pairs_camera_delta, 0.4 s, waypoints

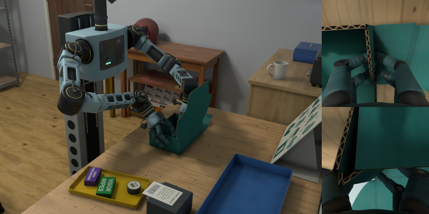R 37 138 1468, 62 78 -2, 50 -38 77, 71, tips 18 -47 131, 19 39 129, -19 11 132, -19 -47 131. L 131 97 1671, -2 91 41, 56 -33 76, 0, tips 17 3 129, 19 -11 125, -19 -6 124, -19 8 124. Base. Camera 798, 3 -91 -42

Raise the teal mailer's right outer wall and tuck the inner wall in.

R: position x=-2 y=+16 z=+2 rotation rx=-1.9 ry=-0.8 rz=+1.9 grip=-22 thumb thumb_x=+0 thumb_y=+5 thumb_z=+0 index index_x=+0 index_y=-11 index_z=+1 middle middle_x=+0 middle_y=-8 middle_z=-4 ring ring_x=+0 ring_y=+7 ring_z=+1 | L: position x=+0 y=+7 z=+4 rotation rx=+0.4 ry=-0.1 rz=+0.4 thumb thumb_x=-1 thumb_y=-4 thumb_z=-2 index index_x=+0 index_y=+11 index_z=-4 middle middle_x=+0 middle_y=+9 middle_z=-4 ring ring_x=+0 ring_y=-10 ring_z=-5 | base forward=+0 left=+0 turn_left=+0.0
